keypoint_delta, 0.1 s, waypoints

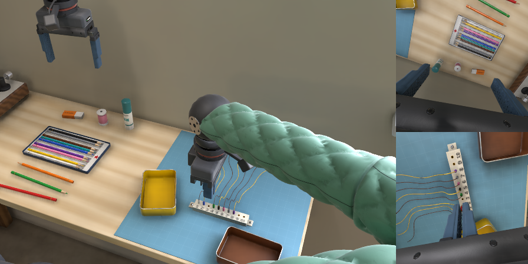R 25 691 606, -1 100 0, -36 0 -93, 4. L -293 497 845, 0 100 0, -97 0 22, 110. Camera 754, 0 65 76, 100 0 0

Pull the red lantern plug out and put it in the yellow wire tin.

R501481503504500506500500498 L499500500501501500501500500
